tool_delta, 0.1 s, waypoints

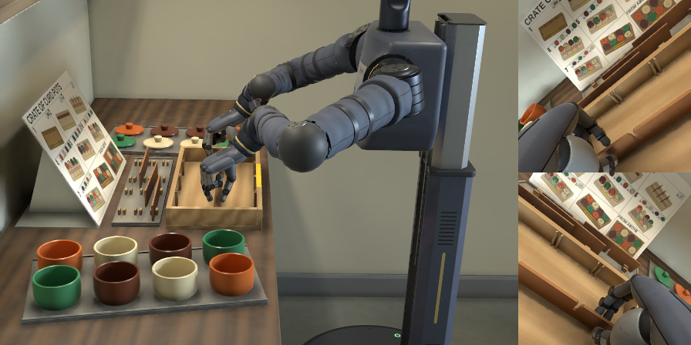R -91 714 1910, -4 100 -2, -100 -4 -2, 13, tips 14 33 124, 23 61 125, 7 62 126, -10 40 59, -21 40 54. L -86 705 1624, -5 100 -3, 100 5 2, 4, tips 15 -33 124, 15 -61 126, 7 -43 66, -10 -40 59, -21 -39 54. Base. Camera 762, 1 37 93, 100 -2 0

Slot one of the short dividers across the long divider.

R500501499500500500501t500500500i500500500m500500500r500500503l500499504 L500500500499500500499t500501500i500499500m500500507r500500503l500500502
